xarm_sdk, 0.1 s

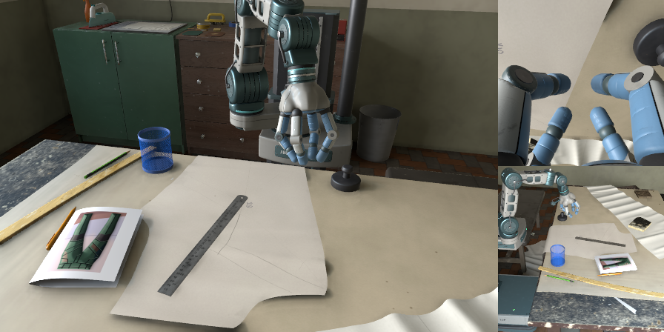R 504 75 110, 29 17 -94, 21 95 24, 39, tips 0 -29 157, 29 0 158, 0 29 158, -29 0 158. Camera 1291 112 512, -85 -19 -49, -22 98 1
arm.set_servo_cartesian([503.8, 74.9, 109.9, 165.8, 13.6, 164.0])
arm.set_gripper_position(207)
arm.move_thumb(0.0, -29.0, 157.2)
arm.move_index(28.7, 0.0, 157.6)
arm.move_middle(0.0, 29.0, 157.8)
arm.move_ring(-28.9, 0.0, 157.7)

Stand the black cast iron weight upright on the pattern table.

arm.set_servo_cartesian([468.9, 106.8, 116.9, 166.0, 14.3, 172.9])
arm.set_gripper_position(205)
arm.move_thumb(0.0, -29.1, 157.1)
arm.move_index(29.2, 0.0, 157.4)
arm.move_middle(0.0, 28.9, 157.9)
arm.move_ring(-29.4, 0.0, 156.9)
